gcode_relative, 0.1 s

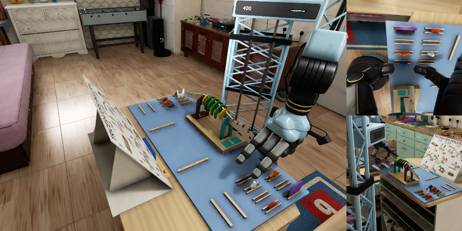R 698 197 869, 6 -5 -100, 82 -57 7, 44, tips 0 -35 158, 30 125 157, 0 33 160, -30 125 156. Base. Camera 1263 129 1348, -74 -38 -56, -46 89 -1

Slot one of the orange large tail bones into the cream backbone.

G91 G1 X2.4 Y2.7 Z-3.8 A-0.4 B-0.2 C0.0 S44.2
